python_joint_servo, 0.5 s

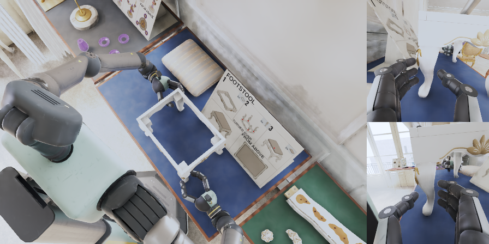R joints -8 58 -48 87 -26 62 95, 272 -185 66, 16 99 1, 99 -16 0, 39, tips 0 -29 144, 23 29 147, 0 28 147, -23 28 147. L joints 48 25 -93 36 -31 86 105, 500 93 74, -15 -99 3, -99 15 -1, 41, tips 0 29 144, 23 -33 147, 0 -29 147, -23 -26 146. Torso joints 824. Base. Camera 124 -416 1379, 23 30 -93, 67 -74 -7
right.servo_j([-0.134, 1.018, -0.845, 1.514, -0.451, 1.083, 1.655])
right.gripper.move(0.039)
right.move_thumb(0.000, -0.029, 0.144)
right.move_index(0.023, 0.029, 0.147)
right.move_middle(0.000, 0.028, 0.147)
right.move_ring(-0.023, 0.028, 0.147)
left.servo_j([0.833, 0.441, -1.625, 0.627, -0.549, 1.508, 1.825])
left.gripper.move(0.041)
left.move_thumb(0.000, 0.029, 0.144)
left.move_index(0.023, -0.033, 0.147)
left.move_middle(0.000, -0.029, 0.147)
left.move_ring(-0.023, -0.026, 0.146)
torso.move(0.824)
base.move(0.000, 0.000, 0.000)

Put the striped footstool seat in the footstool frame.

right.servo_j([0.184, 1.229, -1.015, 1.548, -0.602, 1.158, 1.391])
right.gripper.move(0.084)
right.move_thumb(0.000, -0.054, 0.145)
right.move_index(0.023, 0.051, 0.147)
right.move_middle(0.000, 0.051, 0.147)
right.move_ring(-0.023, 0.051, 0.147)
left.servo_j([0.903, 0.722, -1.551, 0.994, -0.572, 1.081, 1.613])
left.gripper.move(0.083)
left.move_thumb(0.000, 0.053, 0.145)
left.move_index(0.023, -0.054, 0.147)
left.move_middle(0.000, -0.051, 0.147)
left.move_ring(-0.023, -0.051, 0.147)
